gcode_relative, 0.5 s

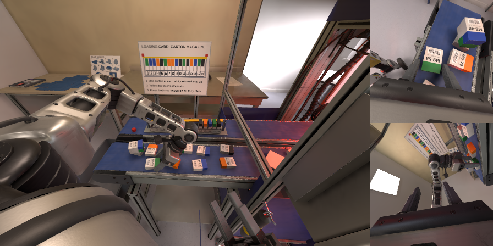R 252 44 1054, 47 84 26, -24 40 -88, 57. L 295 330 918, -43 48 -77, 75 66 0, 56. Base. Head 36 38. Camera 110 51 1376, 64 46 -61, 59 -81 0

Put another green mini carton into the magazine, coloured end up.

T2 G91 G1 X-0.1 Y0.8 Z-0.5 A0.0 B0.0 C0.0 S38.3
